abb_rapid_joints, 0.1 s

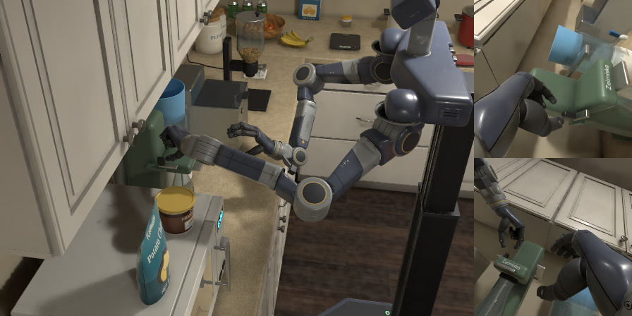R joints 18 64 -128 80 -69 -88 138, 556 31 1192, 92 39 -11, 10 4 99, 70, tips 15 4 125, 21 89 125, 4 89 125, -13 89 121, -28 92 108. L joints 42 74 -67 61 109 -43 -83, 721 195 1258, 66 -16 -73, -26 87 -42, 13, tips 15 -26 124, 15 -66 125, 6 -43 75, -10 -40 66, -21 -39 60. Torso joints 781. Camera 273 1506 2177, 15 -81 -57, -98 -18 -1
T_ROB_R: MoveAbsJ [17.5,64.2,-128.2,80.4,-68.8,-88.1,138.2], vmax, fine, tool0;
T_ROB_R: g_MoveTo 69.8;
T_ROB_R: Set_thumb [15.1,4.1,124.6];
T_ROB_R: Set_index [21.3,88.8,125.5];
T_ROB_R: Set_middle [3.6,89.1,125.2];
T_ROB_R: Set_ring [-12.9,89.3,121.5];
T_ROB_R: Set_little [-27.7,91.5,108.4];
T_ROB_L: MoveAbsJ [41.9,73.5,-67.1,60.5,109.4,-42.8,-82.7], vmax, fine, tool0;
T_ROB_L: g_MoveTo 13.4;
T_ROB_L: Set_thumb [15.2,-26.4,124.4];
T_ROB_L: Set_index [15.3,-66.4,125.1];
T_ROB_L: Set_middle [6.0,-43.3,74.6];
T_ROB_L: Set_ring [-9.8,-40.4,66.1];
T_ROB_L: Set_little [-21.3,-39.1,59.7];
Set_torso [781.1];

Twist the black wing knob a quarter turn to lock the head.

T_ROB_R: g_MoveTo 69.5;
T_ROB_R: Set_thumb [15.2,4.2,124.6];
T_ROB_R: Set_index [21.2,89.7,125.5];
T_ROB_R: Set_middle [3.6,89.6,125.3];
T_ROB_R: Set_ring [-12.8,89.4,121.4];
T_ROB_R: Set_little [-27.5,90.9,108.3];
T_ROB_L: MoveAbsJ [41.6,73.3,-66.9,59.9,109.4,-42.8,-83.2], vmax, fine, tool0;
T_ROB_L: g_MoveTo 13.5;
T_ROB_L: Set_thumb [15.4,-26.4,124.4];
T_ROB_L: Set_index [15.0,-66.9,125.2];
T_ROB_L: Set_middle [5.9,-43.2,74.6];
T_ROB_L: Set_ring [-10.6,-40.4,66.2];
T_ROB_L: Set_little [-21.2,-39.2,60.1];
